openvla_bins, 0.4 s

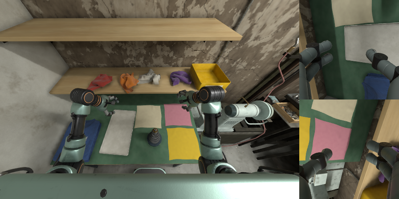R 206 13 640, -21 15 97, -29 -95 8, 55, tips 0 -37 145, 12 36 146, -12 36 146. L -231 48 655, 26 26 93, -15 96 -23, 55, tips 0 37 145, 12 -36 146, -12 -35 146. Base. Head 0 52. Camera 1697, 0 -62 -78

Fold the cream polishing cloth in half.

109 114 134 119 128 180 113 128 128 128 128 128 128 128 128 128 142 98 125 139 124 99 113 128 128 128 128 128 128 128 128 128 128 128 128 128 128
